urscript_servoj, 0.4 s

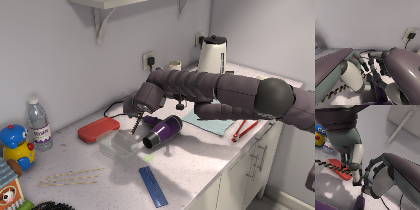R joints -60 107 -84 34 14 11 69, 787 358 106, 59 22 -78, 76 19 63, 0, tips 17 33 122, 21 45 123, 7 38 66, -9 36 58, -23 35 53. L joints 40 49 41 64 -13 34 4, 778 370 94, 14 -63 -77, -97 -22 0, 0, tips 16 -29 121, 17 -54 122, 7 -35 79, -9 -32 70, -22 -32 62. Torso joints 537. Camera 109 1072 689, 56 -66 -51, -76 -65 0
servoj([-1.0433, 1.8753, -1.4670, 0.6016, 0.2392, 0.1987, 1.1956]) # right
rq_move(255) # right
set_thumb([0.017, 0.033, 0.122]) # right
set_index([0.021, 0.045, 0.123]) # right
set_middle([0.007, 0.038, 0.066]) # right
set_ring([-0.009, 0.036, 0.058]) # right
set_little([-0.023, 0.035, 0.053]) # right
servoj([0.7059, 0.8495, 0.7206, 1.1153, -0.2205, 0.5917, 0.0750]) # left
rq_move(255) # left
set_thumb([0.016, -0.029, 0.121]) # left
set_index([0.017, -0.054, 0.122]) # left
set_middle([0.007, -0.035, 0.079]) # left
set_ring([-0.009, -0.032, 0.070]) # left
set_little([-0.022, -0.032, 0.062]) # left
set_torso([0.537])

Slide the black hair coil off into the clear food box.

servoj([-1.0443, 1.8753, -1.4663, 0.6033, 0.2396, 0.1975, 1.1945]) # right
rq_move(254) # right
set_thumb([0.018, 0.042, 0.118]) # right
set_index([0.020, 0.036, 0.117]) # right
set_little([-0.023, 0.035, 0.052]) # right
servoj([0.7052, 0.8503, 0.7207, 1.1126, -0.2212, 0.5931, 0.0753]) # left
set_thumb([0.018, -0.041, 0.117]) # left
set_index([0.019, -0.044, 0.117]) # left
set_middle([0.007, -0.035, 0.072]) # left
set_ring([-0.009, -0.033, 0.063]) # left
set_little([-0.022, -0.033, 0.057]) # left
